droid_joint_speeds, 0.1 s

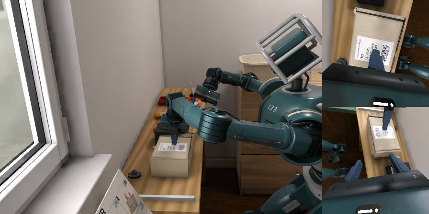R joints 75 75 -53 129 -72 64 -44, 392 -175 967, 32 64 -70, 91 -2 40, 80. L joints 109 23 -100 91 -71 66 -27, 490 -6 911, 12 -35 -93, -99 3 -13, 0. Torso joints 247. Base. Camera 324 1243 1484, 16 -93 -32, -99 -14 -7

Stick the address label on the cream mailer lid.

[-0.01, 0.00, 0.00, -0.01, 0.00, 0.00, -0.01, 0.28, 0.04, 0.03, -0.09, 0.20, -0.04, -0.13, 0.15, 1.00, 0.001, 0.000, 0.000, 0.00]
